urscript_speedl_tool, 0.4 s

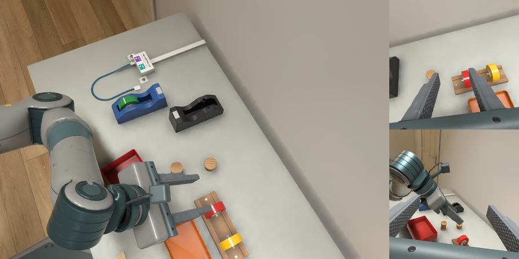R -5 432 -71, 4 18 98, 100 2 -5, 128. L 27 595 123, 62 74 26, 36 2 -93, 56. Camera 760, 3 91 41, 100 -4 0

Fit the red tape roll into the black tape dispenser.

speedl(in_tool([0.000, 0.000, 0.000, 0.00, 0.00, 0.00]), a=5) # right
rq_move(0) # right
speedl(in_tool([-0.023, 0.046, 0.110, 0.08, -0.23, -0.14]), a=5) # left
rq_move(144) # left
